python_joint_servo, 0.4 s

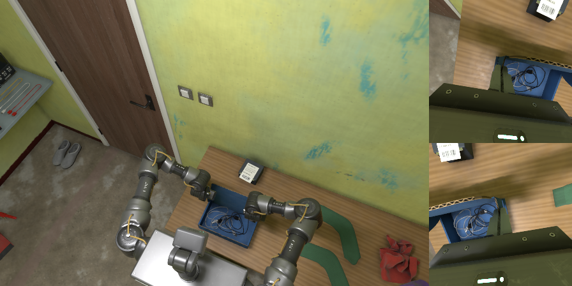R joints 86 13 -112 110 -72 -32 8, 491 -109 211, 34 -1 -94, -2 -100 0, 3. L joints 86 23 -113 114 -68 -34 -1, 495 165 211, 35 0 -94, -1 -100 0, 3. Torso joints 886. Base. Camera -61 -196 1793, 46 25 -85, 41 -91 -5
right.servo_j([1.493, 0.232, -1.963, 1.918, -1.256, -0.553, 0.135])
right.gripper.move(0.003)
left.servo_j([1.498, 0.397, -1.980, 1.988, -1.191, -0.589, -0.019])
left.gripper.move(0.003)
torso.move(0.886)
base.move(0.000, 0.000, 0.000)

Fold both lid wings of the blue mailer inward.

right.servo_j([1.522, 0.207, -2.010, 1.916, -1.225, -0.534, 0.187])
right.gripper.move(0.004)
left.servo_j([1.525, 0.377, -2.023, 1.983, -1.161, -0.569, 0.025])
left.gripper.move(0.004)
torso.move(0.887)
